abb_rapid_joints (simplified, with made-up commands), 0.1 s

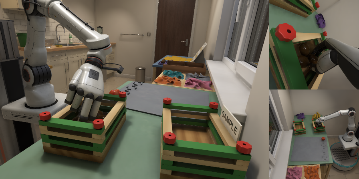R joints 19 8 111 -69 66 43, 492 -314 52, -36 -20 -91, 49 -87 0, 38, tips 21 41 176, 34 99 178, 9 102 177, -15 61 79, -31 60 73. Torso joints 347. Base. Camera 765 -777 347, -18 93 -32, 98 20 4
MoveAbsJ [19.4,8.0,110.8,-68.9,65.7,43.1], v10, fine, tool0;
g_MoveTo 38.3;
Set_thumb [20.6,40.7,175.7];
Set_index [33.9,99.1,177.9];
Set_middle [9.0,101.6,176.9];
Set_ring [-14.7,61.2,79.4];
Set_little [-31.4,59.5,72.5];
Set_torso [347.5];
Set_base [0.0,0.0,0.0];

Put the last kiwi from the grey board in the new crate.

g_MoveTo 23.5;
Set_thumb [21.1,43.2,175.2];
Set_index [33.4,96.6,177.4];
Set_middle [8.9,101.1,176.9];
Set_ring [-15.0,61.7,78.9];
Set_little [-30.8,59.4,72.5];
Set_base [-0.1,0.0,0.0];
